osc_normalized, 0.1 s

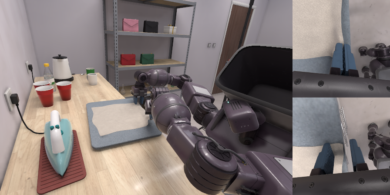R 437 -626 942, 6 0 -100, -100 8 -6, 33. L 491 -364 988, -14 -52 -84, -94 33 -5, 2. Camera 878 221 1380, -47 -79 -39, -87 49 5

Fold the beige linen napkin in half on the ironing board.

[0.000, 0.000, 0.000, 0.000, 0.000, 0.000, 0.66, 0.000, 0.000, 0.000, 0.000, 0.000, 0.000, 0.97]
